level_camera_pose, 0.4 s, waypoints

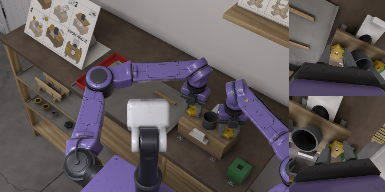R 309 1101 853, 0 100 0, 100 0 -8, 40. L 191 1099 954, 0 100 0, 88 0 -48, 40. Base. Camera 1199, 1 73 68, 100 -1 0
R577775463500600500600500492040 L548775489500600500588500452040 B500500500

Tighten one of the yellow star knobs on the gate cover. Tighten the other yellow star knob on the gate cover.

R577775463500600500537500407030 L547775488500600500496500400030
